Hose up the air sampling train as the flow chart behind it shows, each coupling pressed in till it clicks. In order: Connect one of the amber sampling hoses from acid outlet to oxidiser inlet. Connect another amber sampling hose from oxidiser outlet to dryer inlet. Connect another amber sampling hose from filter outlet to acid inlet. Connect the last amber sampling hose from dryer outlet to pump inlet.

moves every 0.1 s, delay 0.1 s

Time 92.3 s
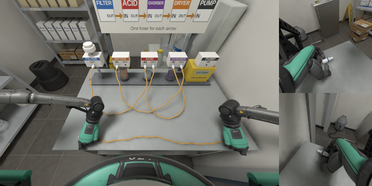C554 R618637271541591499497500400013t518527606i517566607m506543574r490540566l479539560e627540244 L430637278460592501503500600013t518473606i518434607m506457574r490460566l479461560e392544280 E500549

R502502499i500495500 L501502500
Ri500495500 Lt499497500i500505500
Ri500495500 Li500505500m501500500
Rt499502500 Lt499498500
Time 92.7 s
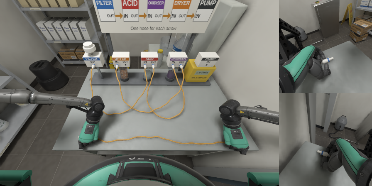C554 R618637271541591499497500400005t518532606i518560608m506543574r490540566l479539560e627540244 L431637277460592501503501600006t518468606i518438607m506457574r490460566l479461560e392545280 E500549

Rt499502500i500500501 Lt499498501i500504501
Rt500504498i501495497m500500499r500500499l500500499 Li500499501
Rt501512494i503488493m500500497r500500497l500500498 Lt500495498i501506497m500500499r500500499l500500499
Rt502518490i504482489l500500497 Lt501487493i503513492m500500497r500500497l500500498
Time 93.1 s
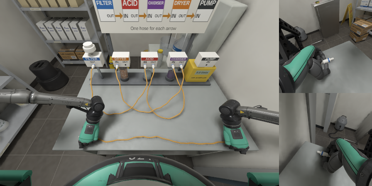C554 R618637271541591499497500400003t518533606i518559607m506543574r490540566l479539559e627540244 L431637278460592501503501600004t518467606i518440608m507457574r490460566l479461560e392545280 E500549

Rt501516492i502484491m500500497r500500497 Lt502483490i504517489l501500497
Rt501515493i501486492m500500497r500500497l501501497 Lt501485492i502515491m500500497r500500497
R500499499t501513494i502487493m500500497 L500499499t501485493i501515492m500500497r500500497l501499497
R501496499t501512495i502488494m500500497r500500497l501501498 L500496499t501487494i502514494m500500497
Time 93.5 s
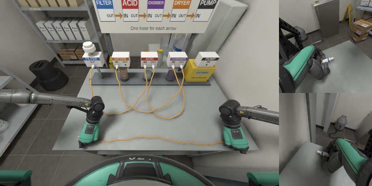C554 R619637271541591499497500400002t518534605i519557607m507544570r491540562l479540556e627540244 L431637278460592501503501600001t519465605i519442606m507457571r490460562l479461557e393545280 E500549

R501489499m500500497r499500497l500500498 L500489498t501488494i502513494m500500497r500500497l500500498
R500482497t501508496i502491496m500500497l500500498 L500482497t501492496i501509495m500500497r500500497l500500498
R499482496t500506497i501493497m500500497r500501497l500500498 L499482497t500495498i501507497m500500497l500500498
R500490498i501492496m500500497l500501498 L500490498m500500497r500499497l500499498
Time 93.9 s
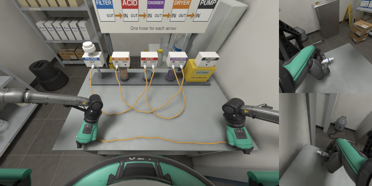C554 R618632270540591499497500400002t518534606i519558608m507544566r490540559l479540553e628539240 L431632277460592501503501600002t518466605i518442608m507457567r491460559l479460554e391543278 E500549

Ri501492496r500501498 Lm500500497l500499498
Rm500501498r499501499l500501499 Lm500499498
R500500500r499501499l500501499 Lt501494497m500499498r499499499l500499499
hold
